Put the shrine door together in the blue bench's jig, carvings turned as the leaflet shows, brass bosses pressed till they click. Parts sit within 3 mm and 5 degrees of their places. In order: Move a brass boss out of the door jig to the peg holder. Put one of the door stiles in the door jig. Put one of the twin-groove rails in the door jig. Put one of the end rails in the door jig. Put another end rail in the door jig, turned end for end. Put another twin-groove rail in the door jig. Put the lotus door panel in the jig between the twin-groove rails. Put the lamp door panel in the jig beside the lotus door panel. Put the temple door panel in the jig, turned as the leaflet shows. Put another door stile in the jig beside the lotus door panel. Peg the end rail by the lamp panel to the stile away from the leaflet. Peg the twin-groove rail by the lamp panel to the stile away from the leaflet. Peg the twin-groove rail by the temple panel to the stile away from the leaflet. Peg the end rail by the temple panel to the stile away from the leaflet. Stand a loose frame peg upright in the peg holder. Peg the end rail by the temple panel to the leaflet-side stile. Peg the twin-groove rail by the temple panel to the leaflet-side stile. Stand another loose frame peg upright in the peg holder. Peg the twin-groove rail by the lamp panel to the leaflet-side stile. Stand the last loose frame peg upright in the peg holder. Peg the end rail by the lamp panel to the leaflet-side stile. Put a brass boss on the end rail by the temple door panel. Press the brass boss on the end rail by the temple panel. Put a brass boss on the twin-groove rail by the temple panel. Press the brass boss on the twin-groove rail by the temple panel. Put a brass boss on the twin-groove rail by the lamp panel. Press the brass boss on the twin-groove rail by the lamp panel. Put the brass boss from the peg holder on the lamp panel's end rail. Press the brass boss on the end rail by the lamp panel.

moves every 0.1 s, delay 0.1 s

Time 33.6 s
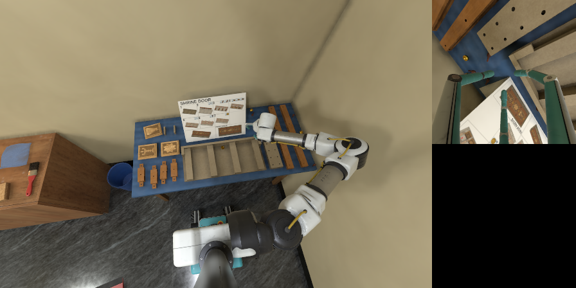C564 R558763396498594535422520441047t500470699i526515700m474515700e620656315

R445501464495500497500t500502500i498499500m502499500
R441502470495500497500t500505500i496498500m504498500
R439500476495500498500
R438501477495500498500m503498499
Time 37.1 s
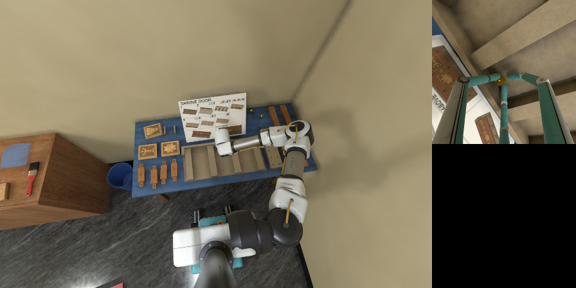C564 R511782375506598520424517438021t500484699i514508699m484510700e585668340

Ri497498500
Ri497498501
Ri497498500
Ri496498500
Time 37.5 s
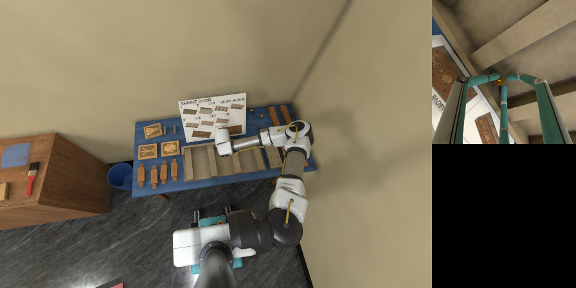C564 R512782375506598520424517438020t500481699i510506700m484509700e585668340

Ri495497500
hold
Ri496497500
Rt500502500i497498499m503498499
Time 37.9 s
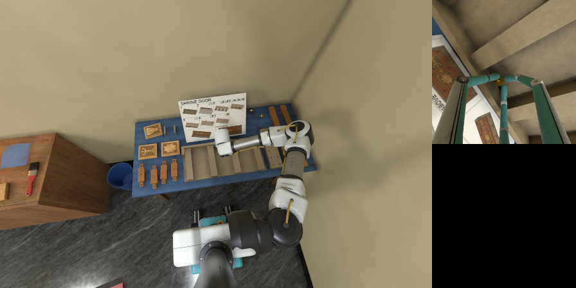C564 R512782375506598520424517438016t500481699i506503700m484509700e585668340

Rt500504499i496498498m505497498
Rt500504499m505497499
hold
hold
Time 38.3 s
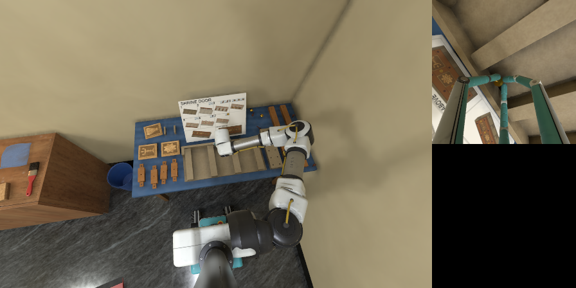C564 R512782375506598520424517438008t500484699i502501698m488507698e585668340

Rt500502500i498499500
hold
Rm502498499
Rt500503499i498498499m503498499
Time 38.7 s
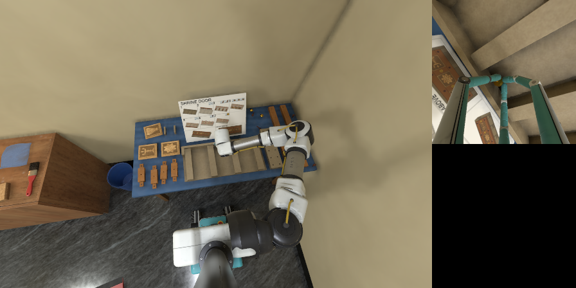C564 R511782375506598520424517438007t500485699i501501699m489507699e585668340

hold
hold
Rt500501500i499500500m500499500
Rt500499500i501501500m499500500
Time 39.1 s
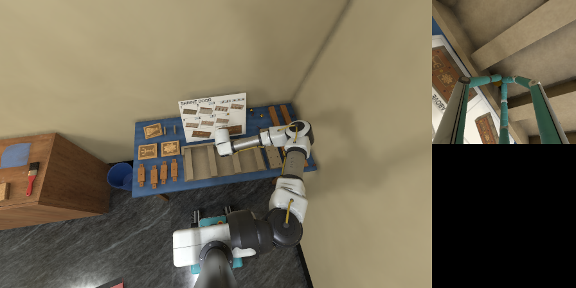C564 R511782375506598520424517438005t500486698i501500698m490506698e585668340

Rt500498500i502501500m498501500
Rt500497500i503501500m498501500
Rt500497500i503502500m497502500
Rt500495501i506504501m495503501
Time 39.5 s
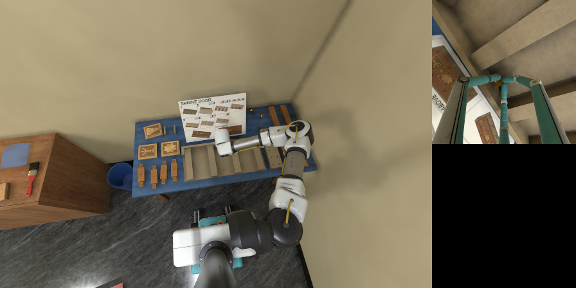C564 R511782375506598520424517438011t500483699i503502698m487508698e585668340

Rt500490501i516509501m491505501
Rt500492501i516509501
Rt500497500m496502500
Rt500501500
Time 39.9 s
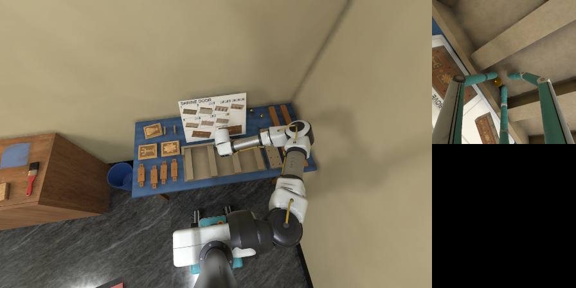C564 R511782375506598520424517438035t500474700i519511699m479512699e585668340

R499495498
R499489497
R498482496
R498479495e504486500
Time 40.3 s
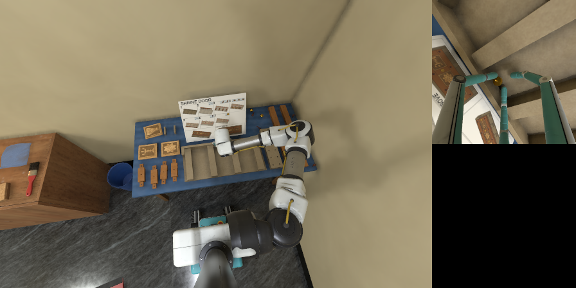C564 R511780375505598520424517438035t500475700i521512699m479512699e586666340

R498483495
R499489497
hold
hold
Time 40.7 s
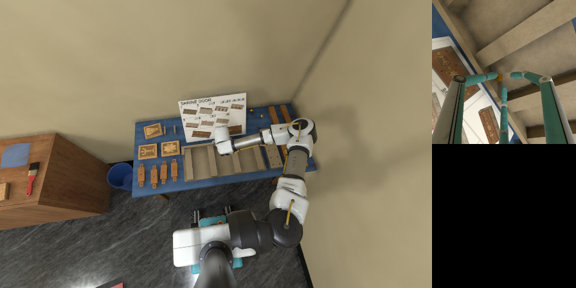C564 R511776374506598520424517438035t500475700i521512699m479512699e586663340

hold
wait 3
R501503501504500505500t500502500i498499500m502499500
R503506503507500509500t500505499i495497499m505497499
R505508503507500509500t500502500i498499500m502499500
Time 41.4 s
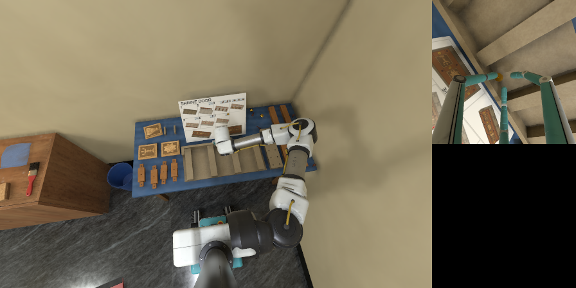C564 R511776374503597522423516438033t500477699i520511699m480512699e590665338

R503508503506500507500t500499500i501501500m499500500
R500508503
R498509503
R498509503
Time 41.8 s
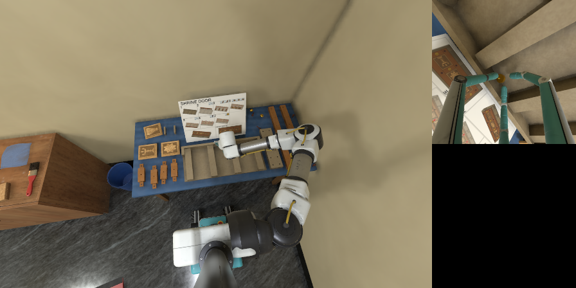C564 R511779376496596528422514439032t500477699i519512699m481511699e593668336

R499509501
hold
hold
hold
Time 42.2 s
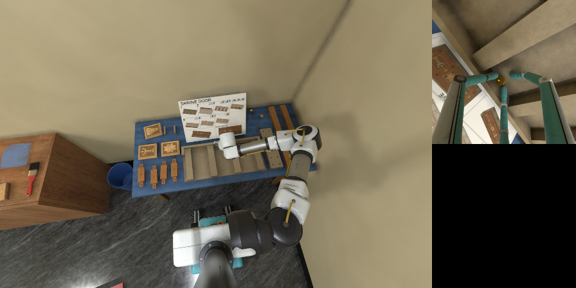C564 R511782377495596528422514439033t500477699i520512699m480511699e593670336

R499499500t500502500i498499500m502499500
Rt500505500i497498500m503498500
Ri497498500m503498500
Rt500504500i497498500m503498500
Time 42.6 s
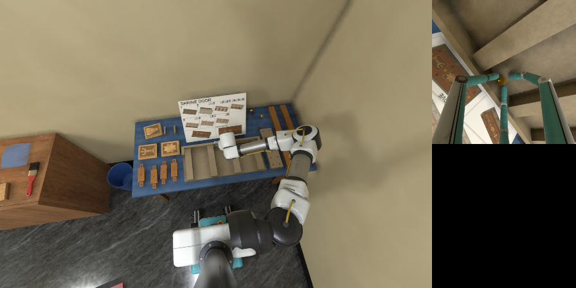C564 R511782377495596528422514439026t500481699i517510699m483510699e593670336

Rt500503499i496497499m504498499
Rt500503499i496497499m505497499
Rt500504499i496498499m505497499
Rm504496499
